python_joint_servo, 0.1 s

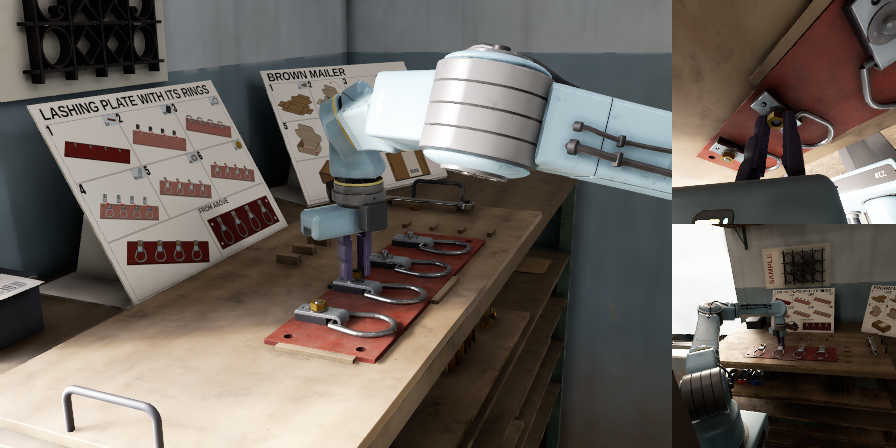R joints -34 75 -80 90 45 96 131, 629 -52 870, 0 -1 -100, -55 -84 1, 16. Torso joints 494. Base. Camera 256 816 1187, 41 -87 -26, -91 -42 -2
arm.servo_j([-0.587, 1.306, -1.397, 1.566, 0.785, 1.677, 2.283])
arm.gripper.move(0.016)
torso.move(0.494)
base.move(0.000, 0.000, 0.000)

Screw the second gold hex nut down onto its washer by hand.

arm.servo_j([-0.589, 1.305, -1.396, 1.570, 0.785, 1.674, 2.274])
arm.gripper.move(0.032)
